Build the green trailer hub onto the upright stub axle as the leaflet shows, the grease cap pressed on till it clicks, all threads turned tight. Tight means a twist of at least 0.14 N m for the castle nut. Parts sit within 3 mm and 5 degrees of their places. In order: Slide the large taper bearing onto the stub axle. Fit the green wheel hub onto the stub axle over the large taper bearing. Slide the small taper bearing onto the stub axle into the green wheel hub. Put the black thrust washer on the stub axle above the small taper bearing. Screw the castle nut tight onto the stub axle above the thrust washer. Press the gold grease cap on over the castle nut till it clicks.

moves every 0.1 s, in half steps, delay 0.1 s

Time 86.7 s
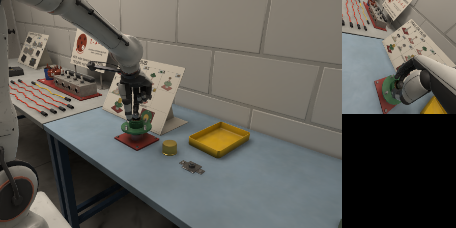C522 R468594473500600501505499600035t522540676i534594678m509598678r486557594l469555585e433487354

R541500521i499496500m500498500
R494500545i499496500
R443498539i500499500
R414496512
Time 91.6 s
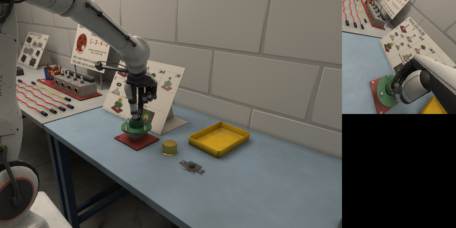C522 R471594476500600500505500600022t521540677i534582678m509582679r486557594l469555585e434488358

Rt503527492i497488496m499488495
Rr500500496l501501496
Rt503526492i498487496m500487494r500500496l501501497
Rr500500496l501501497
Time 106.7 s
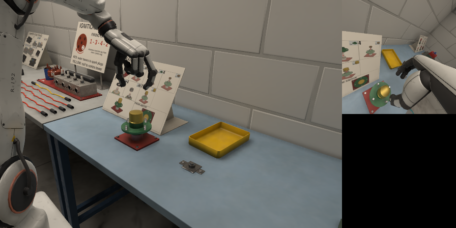C522 R470564475500600500598500480070t521521676i534612678m509612678r486557594l470556584e428492373

hold
hold
hold
hold
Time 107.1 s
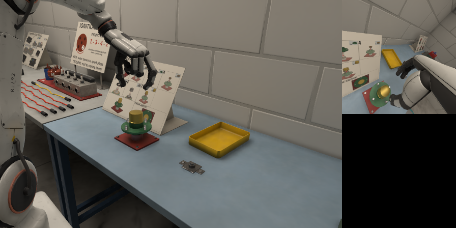C522 R470564475500600500598500480070t521521676i534612678m509612678r486557594l470555584e428492373

hold
hold
hold
hold
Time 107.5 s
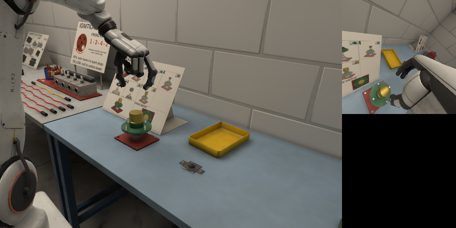C522 R470564475500600500598500480070t521521676i534612678m509612678r486557594l470555584e428492373

done
